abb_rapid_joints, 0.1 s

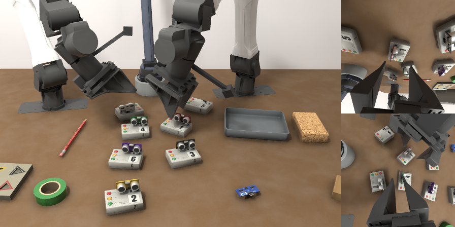R joints 30 -26 141 41 62 106, 215 -73 113, 8 59 -80, 92 26 28, 23. L joints 48 10 105 59 67 -79, 264 39 67, -23 -33 -92, 79 -61 2, 60. Camera 1000 -105 480, -86 15 -49, 17 99 0
T_ROB_R: MoveAbsJ [30.4,-25.8,140.7,40.5,62.0,106.1], vmax, fine, tool0;
T_ROB_R: g_MoveTo 23.0;
T_ROB_L: MoveAbsJ [47.5,10.3,104.8,59.3,67.3,-78.9], vmax, fine, tool0;
T_ROB_L: g_MoveTo 60.2;

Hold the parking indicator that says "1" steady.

T_ROB_R: g_MoveTo 22.8;
T_ROB_L: MoveAbsJ [47.1,11.5,106.2,58.3,66.4,-81.7], vmax, fine, tool0;
